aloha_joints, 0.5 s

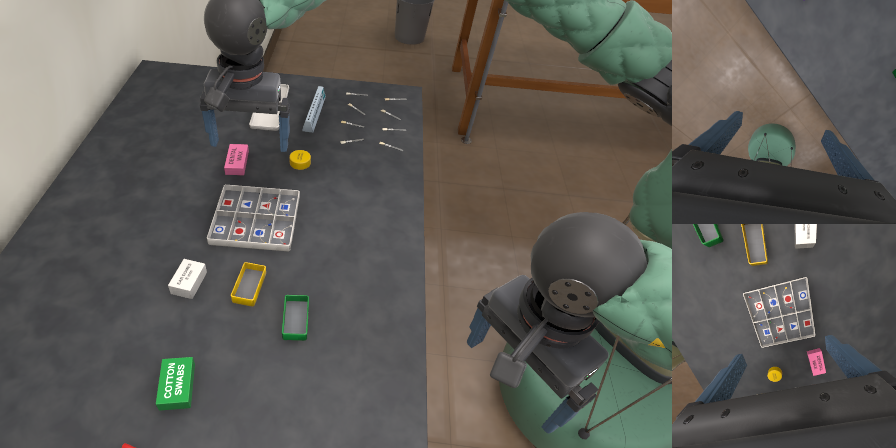R joints -51 129 47 81 115 -84 -33, 858 -506 179, 0 0 -100, 80 -59 0, 110. L joints 103 30 -89 95 102 -97 66, 789 44 186, 0 0 -100, 0 -100 0, 110. Torso joints 520. Camera 1123 148 721, -39 -56 -73, -84 53 4
[1.806, 0.530, -1.546, 1.665, 1.780, -1.690, 1.151, 1.00, -0.883, 2.256, 0.827, 1.418, 2.005, -1.465, -0.584, 1.00, 0.520]

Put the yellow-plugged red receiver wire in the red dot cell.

done
